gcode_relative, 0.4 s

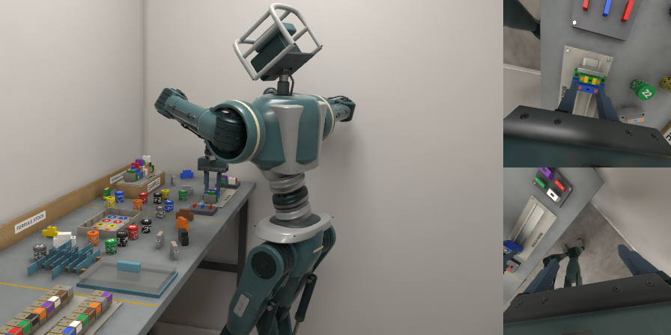R 329 -368 1081, 0 1 -100, -14 -99 -1, 110. L 388 -93 935, 0 1 -100, 90 43 0, 35. Base. Camera -830 1313 1457, 58 -78 -23, -80 -60 4

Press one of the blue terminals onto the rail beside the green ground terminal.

T2 G91 G1 X-0.3 Y0.3 Z-16.0 A0.0 B0.0 C0.0 S21.8
